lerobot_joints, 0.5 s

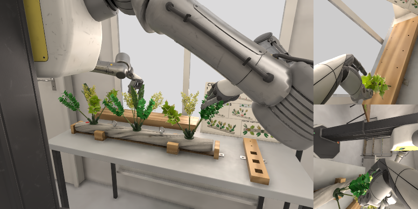R joints -29 48 36 119 118 -95 -133, 319 -462 205, 62 41 -67, -53 85 2, 36, tips 13 14 134, 17 85 135, 7 49 68, -11 46 60. L joints 63 18 -76 78 27 -61 42, 730 -62 148, 19 24 -95, -79 61 -1, 27, tips 14 -20 134, 16 -79 136, 7 -47 80, -11 -43 71. Torso joints 891. Base. Camera -355 -355 397, 95 14 -27, 14 -99 0
{"right_j1.pos": -28.7, "right_j2.pos": 47.6, "right_j3.pos": 36.2, "right_j4.pos": 118.8, "right_j5.pos": 117.7, "right_j6.pos": -94.9, "right_j7.pos": -133.2, "right_grip.pos": 35, "right_thumb_x.pos": 12.6, "right_thumb_y.pos": 14.4, "right_thumb_z.pos": 134.0, "right_index_x.pos": 16.6, "right_index_y.pos": 84.6, "right_index_z.pos": 135.2, "right_middle_x.pos": 7.2, "right_middle_y.pos": 48.5, "right_middle_z.pos": 67.5, "right_ring_x.pos": -10.7, "right_ring_y.pos": 46.4, "right_ring_z.pos": 60.0, "left_j1.pos": 62.8, "left_j2.pos": 17.6, "left_j3.pos": -76.0, "left_j4.pos": 77.8, "left_j5.pos": 26.7, "left_j6.pos": -60.8, "left_j7.pos": 42.3, "left_grip.pos": 26, "left_thumb_x.pos": 13.5, "left_thumb_y.pos": -19.7, "left_thumb_z.pos": 134.0, "left_index_x.pos": 16.2, "left_index_y.pos": -79.4, "left_index_z.pos": 135.5, "left_middle_x.pos": 6.5, "left_middle_y.pos": -46.5, "left_middle_z.pos": 80.2, "left_ring_x.pos": -10.7, "left_ring_y.pos": -43.4, "left_ring_z.pos": 71.1, "t1.pos": 891.2, "forward.pos": 0.0, "left.pos": 0.0, "turn_left.pos": 0.0}

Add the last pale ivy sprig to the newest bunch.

{"right_j1.pos": -26.6, "right_j2.pos": 46.3, "right_j3.pos": 32.4, "right_j4.pos": 117.6, "right_j5.pos": 114.3, "right_j6.pos": -93.8, "right_j7.pos": -134.2, "right_grip.pos": 21, "right_thumb_x.pos": 10.6, "right_thumb_y.pos": 23.2, "right_thumb_z.pos": 133.1, "right_index_x.pos": 17.2, "right_index_y.pos": 76.4, "right_index_z.pos": 134.3, "right_middle_x.pos": 7.2, "right_middle_y.pos": 48.5, "right_middle_z.pos": 67.9, "right_ring_x.pos": -10.7, "right_ring_y.pos": 46.2, "right_ring_z.pos": 60.3, "left_j1.pos": 62.8, "left_j2.pos": 17.6, "left_j3.pos": -76.0, "left_j4.pos": 77.8, "left_j5.pos": 26.7, "left_j6.pos": -60.8, "left_j7.pos": 42.3, "left_grip.pos": 15, "left_thumb_x.pos": 15.0, "left_thumb_y.pos": -26.8, "left_thumb_z.pos": 134.0, "left_index_x.pos": 16.4, "left_index_y.pos": -68.7, "left_index_z.pos": 135.6, "left_middle_x.pos": 6.5, "left_middle_y.pos": -46.6, "left_middle_z.pos": 80.3, "left_ring_x.pos": -10.6, "left_ring_y.pos": -43.1, "left_ring_z.pos": 70.4, "t1.pos": 891.2, "forward.pos": 0.0, "left.pos": -0.1, "turn_left.pos": 0.0}
